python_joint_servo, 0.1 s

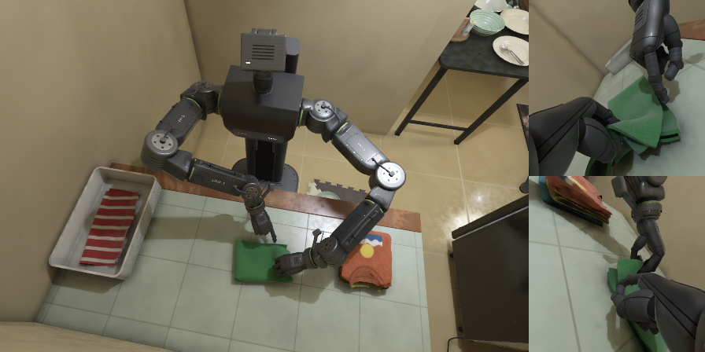R joints 109 12 -115 112 59 -50 80, 448 89 894, 0 0 -100, 80 60 0, 0, tips 28 66 79, 24 92 102, 4 34 54, -9 31 50, -19 31 46. L joints 87 55 -97 90 130 -42 -57, 561 167 900, 9 -25 -96, -33 91 -26, 5, tips 13 -33 103, 19 -50 105, 4 -51 105, -11 -46 102, -23 -46 92. Torso joints 647. Base. Camera 760 122 1909, -46 -7 -89, -18 98 2
right.servo_j([1.895, 0.203, -2.002, 1.951, 1.035, -0.881, 1.392])
right.gripper.move(0.000)
right.move_thumb(0.028, 0.066, 0.079)
right.move_index(0.024, 0.092, 0.102)
right.move_middle(0.004, 0.034, 0.054)
right.move_ring(-0.009, 0.031, 0.050)
right.move_little(-0.019, 0.031, 0.046)
left.servo_j([1.525, 0.957, -1.695, 1.571, 2.276, -0.733, -0.990])
left.gripper.move(0.005)
left.move_thumb(0.013, -0.033, 0.103)
left.move_index(0.019, -0.050, 0.105)
left.move_middle(0.004, -0.051, 0.105)
left.move_ring(-0.011, -0.046, 0.102)
left.move_little(-0.023, -0.046, 0.092)
torso.move(0.647)
base.move(0.000, 0.000, 0.000)

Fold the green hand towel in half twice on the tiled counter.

right.servo_j([1.873, 0.187, -2.004, 1.921, 1.028, -0.864, 1.381])
right.move_thumb(0.027, 0.066, 0.079)
left.gripper.move(0.000)
left.move_thumb(0.015, -0.051, 0.095)
left.move_index(0.017, -0.037, 0.100)
left.move_middle(0.004, -0.044, 0.102)
left.move_ring(-0.011, -0.044, 0.102)
left.move_little(-0.023, -0.045, 0.092)
